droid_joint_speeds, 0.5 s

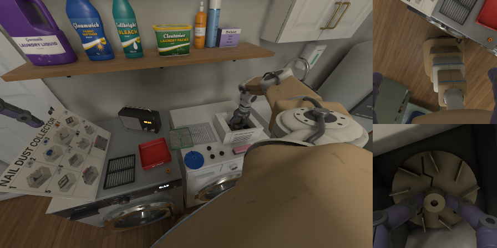R joints 77 72 -119 44 -55 26 35, 249 -708 55, 0 0 -100, 82 58 0, 18, tips 0 -18 146, 0 17 146. L joints 156 -10 -147 73 -33 80 -88, 399 95 486, 0 0 -100, 0 -100 0, 126, tips 0 75 146, 0 -74 147. Torso joints 622. Base. Head -45 44. Camera 74 -62 645, 51 -51 -70, -71 -71 0

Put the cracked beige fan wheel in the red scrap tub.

[0.53, 0.18, 0.05, 0.15, -0.52, -0.30, -0.25, 0.97, 0.000, 0.000, 0.000, 0.000, 0.000, 0.000, 0.00, 0.00, 0.00, 0.00, 0.00, 0.00, 0.00, 0.00, 0.000, 0.000, 0.000, 0.000, 0.000, 0.000, 0.000, 0.000, 0.000, 0.000, 0.00, 0.00]
